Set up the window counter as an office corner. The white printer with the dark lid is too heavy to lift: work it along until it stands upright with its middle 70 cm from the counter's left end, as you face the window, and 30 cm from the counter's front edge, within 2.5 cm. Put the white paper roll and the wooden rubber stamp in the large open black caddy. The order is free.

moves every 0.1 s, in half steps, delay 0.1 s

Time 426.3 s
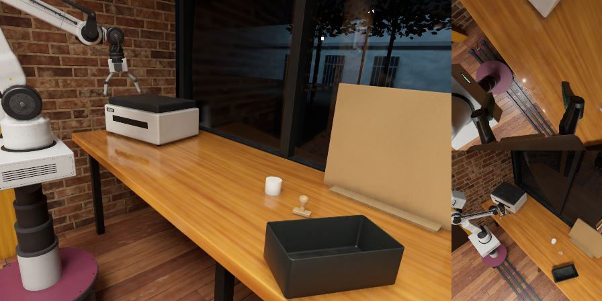C517 R383544593506599511596491528126e278442521

hold
B500503500
B500512500
B500524500
B500537500
B500547500
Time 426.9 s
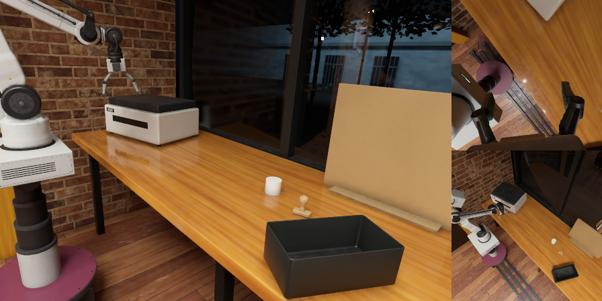C517 R377544600506599511596491528126e272442528

B500554500
B500559500
B499563500
B499564500
B500563500
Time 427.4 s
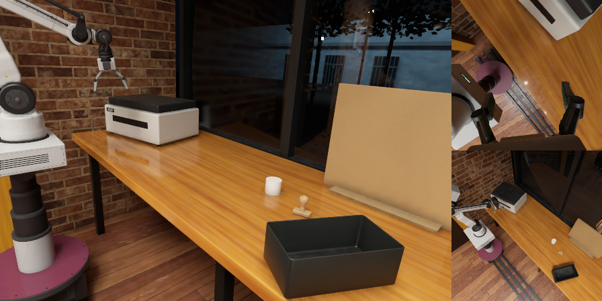C517 R355544625506599511596491528126e250442553

B500559500
B500553500
B500544500
B500534500
B500524500
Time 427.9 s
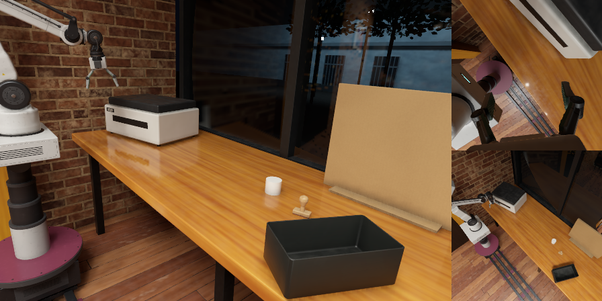C517 R337544646506599511596491528126e233442573

B500512500
hold
hold
hold
hold
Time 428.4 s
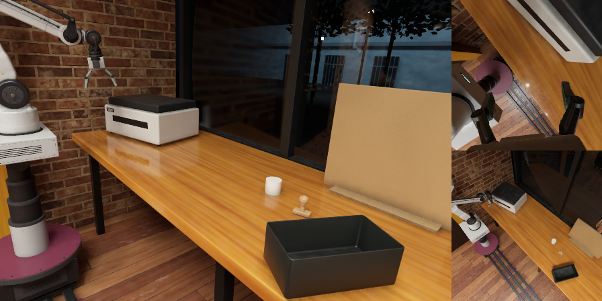C517 R335544648506599511596491528126e231442575

hold
R515502523503488495487
R534502550503476488500
R559506584505458480500
R576508608505446476500
